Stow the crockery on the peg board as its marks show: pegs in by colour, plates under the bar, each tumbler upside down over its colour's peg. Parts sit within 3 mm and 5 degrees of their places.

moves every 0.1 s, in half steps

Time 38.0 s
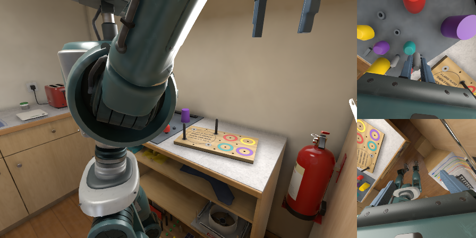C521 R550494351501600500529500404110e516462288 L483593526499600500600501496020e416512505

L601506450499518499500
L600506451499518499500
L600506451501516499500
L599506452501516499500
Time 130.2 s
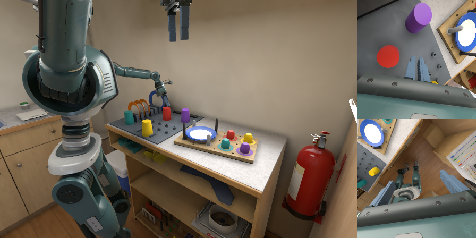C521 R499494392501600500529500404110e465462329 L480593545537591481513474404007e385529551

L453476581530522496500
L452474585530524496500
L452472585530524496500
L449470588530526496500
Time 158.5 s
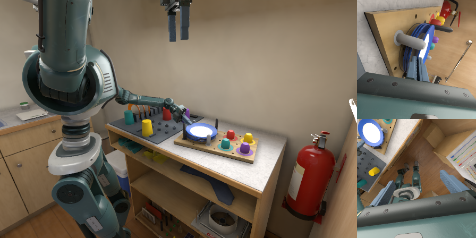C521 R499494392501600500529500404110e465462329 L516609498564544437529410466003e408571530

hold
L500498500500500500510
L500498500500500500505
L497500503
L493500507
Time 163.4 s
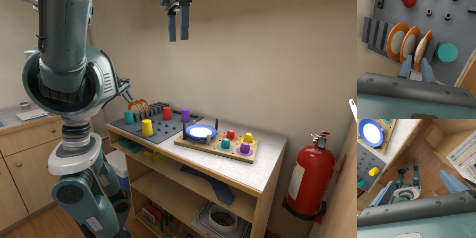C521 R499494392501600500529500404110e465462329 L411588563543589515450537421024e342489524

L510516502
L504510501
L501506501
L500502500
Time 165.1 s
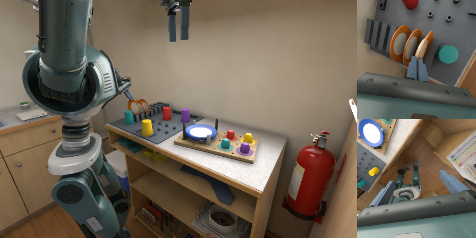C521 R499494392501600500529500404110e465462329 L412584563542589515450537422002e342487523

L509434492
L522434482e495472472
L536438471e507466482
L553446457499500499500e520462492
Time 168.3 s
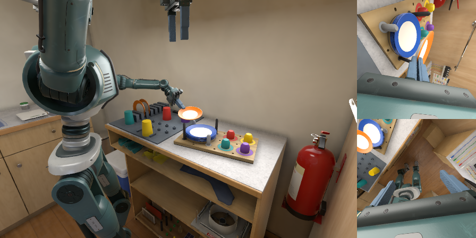C521 R499494392501600500529500404110e465462329 L508585500555553436522417449002e401550545

L576534458477480514500
L560542467481484510500
L540552478487490507500
L521558491493494504500
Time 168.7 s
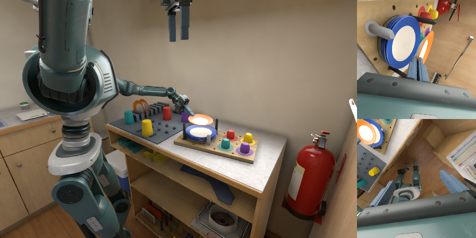C521 R499494392501600500529500404110e465462329 L519595493558550436532413462002e413559538

L509558497
L500548500
L500534500
L500518500
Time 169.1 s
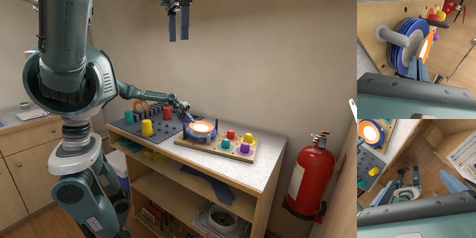C521 R499494392501600500529500404110e465462329 L520604493558550436533413463002e414564534

hold
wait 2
L500502500
L500506500
L499510501
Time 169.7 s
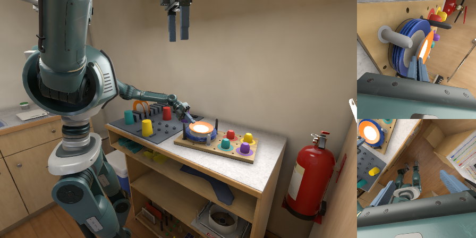C521 R499494392501600500529500404110e465462329 L520605493558550436533413462002e414564534

L499512501
L499510499
L499506499
L500504500
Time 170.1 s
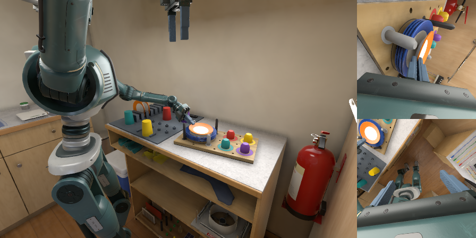C521 R499494392501600500529500404110e465462329 L519607493558550436533413462002e414565533

hold
hold
hold
L500498500500498500510
L500498500500498500506
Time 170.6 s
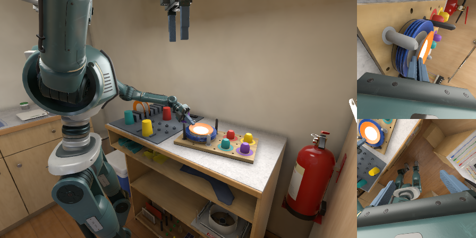C521 R499494392501600500529500404110e465462329 L520607493559550436533413463005e414565533

L497500503
L493500507
L484494518
L473488529
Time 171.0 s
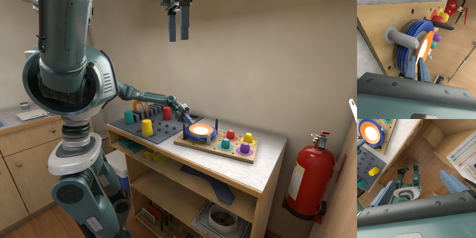C521 R499494392501600500529500404110e465462329 L518607495559550436533413463007e412565534

L464476540
L458462546500502500500
L452456546504504501500
L448460544511506503500
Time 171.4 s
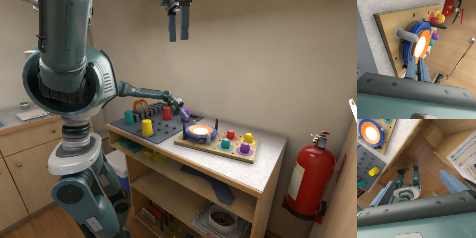C521 R499494392501600500529500404110e465462329 L509600504558551436533414461007e404559540

L444472543518508507500
L441484543525512509500
L437492544529514510500
L436496543532514511500e466440525
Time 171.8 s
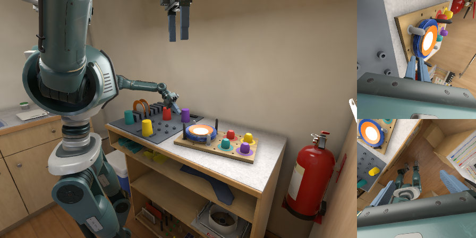C521 R499494392501600500529500404110e465462329 L499596512551562441534422447007e395549546

L434496544534514509500
L433494545535514508500
L433494545535514508500
L431492547534514506500
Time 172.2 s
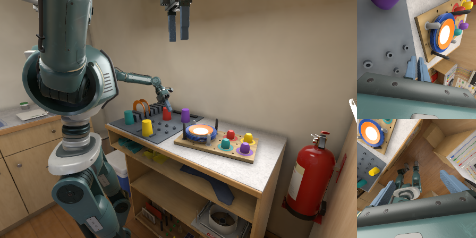C521 R499494392501600500529500404110e465462329 L484594522542579454532440426007e387536550

L433492548535514505500
L433492548534516504500
L433492548534516501500
L434490550533516499500
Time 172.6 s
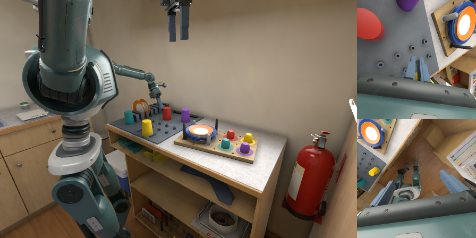C521 R499494392501600500529500404110e465462329 L470593532535589471524462411007e377522550

L433488548533518499500
L434488547531520498500
L435488548530520496500
L435488548530522496500
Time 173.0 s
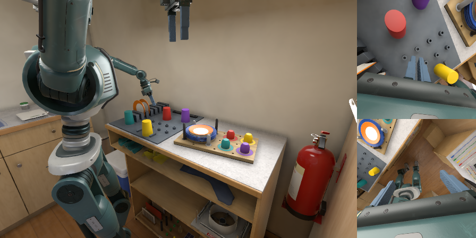C521 R499494392501600500529500404110e465462329 L456590542534593488511484402007e368505547

L434488547528524495500
L434488547527526496500
L435488545527526496500
L437488547524528496500
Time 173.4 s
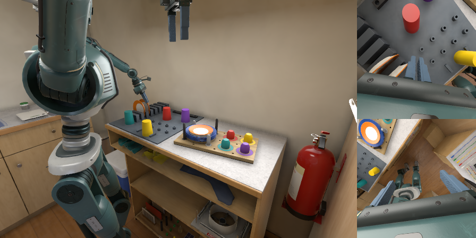C521 R499494392501600500529500404110e465462329 L442587552537593501493504400007e361491539

L437488544524528496500
L437488544523530498500
L438488543524530499500
L438486543523530500500
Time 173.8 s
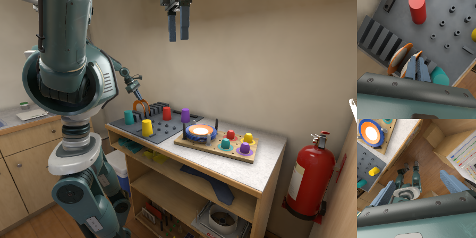C521 R499494392501600500529500404110e465462329 L427585562541591510470523407007e352487532

L443490541521530502500
L450494537518528502500
L463500530516522502500
L480506519510514502500
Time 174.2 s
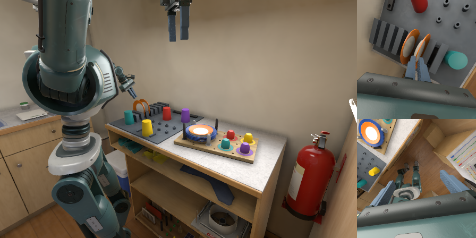C521 R499493392501600500529500404110e465462329 L417583570542589514453535419007e344491527

L493508510
L500506503503502500500
hold
L499500499500500500500
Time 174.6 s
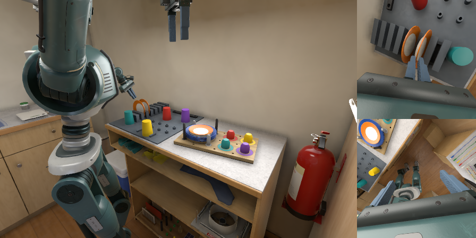C521 R499494392501600500529500404110e465462329 L416584571543589515451537421007e343491527

hold
hold
L503502500500500500517
L506506500
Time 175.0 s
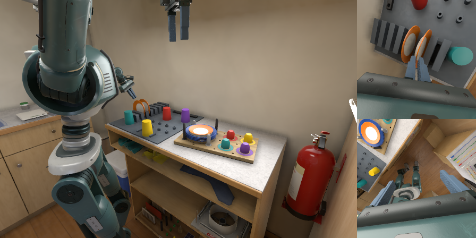C521 R499494392501600500529500404110e465462329 L416584571543589515451537421007e343492527

L508514503
L511520503
L513522502501502501500
L511522503
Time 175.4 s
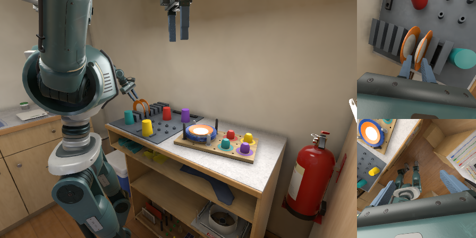C521 R499494392501600500529500404110e465462329 L418587572543589515451537421024e346493530

L508516503
L504510501
L503506500
hold
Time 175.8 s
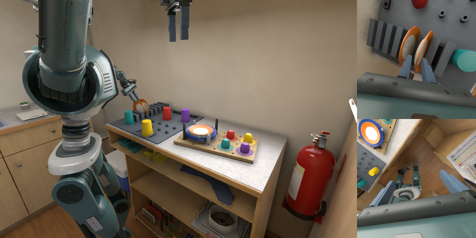C521 R499493392501600500529500404110e465462329 L419591572542589515450537422024e348494532

hold
hold
L500498500500500500476
hold
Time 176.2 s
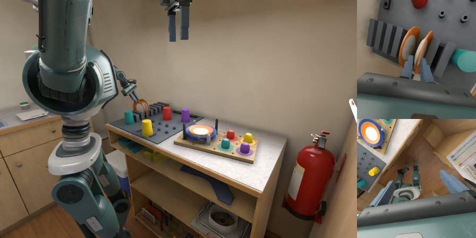C521 R499494392501600500529500404110e465462329 L419591572542589515450537422013e348494532

L500500500
hold
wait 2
L500496500
L500488500
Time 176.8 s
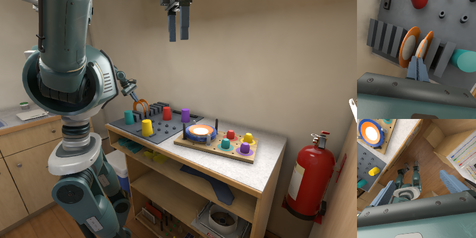C521 R499494392501600500529500404110e465462329 L419590572542589515450537422002e348494532

L500472500
L500456500
L503442497
L509434492
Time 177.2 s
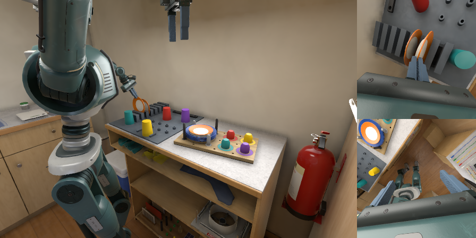C521 R499493392501600500529500404110e465462329 L419582572542589515450537422002e345491528

L520434483
L537438470
L553446457499500499500
L566454448497500500500
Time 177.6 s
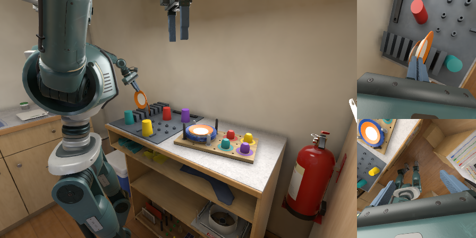C521 R499494392501600500529500404110e465462329 L427569566542589515450537422002e345486525

L569464445494498500500
L563474448487498501500
L552484456480496502500
L542496463473494504500
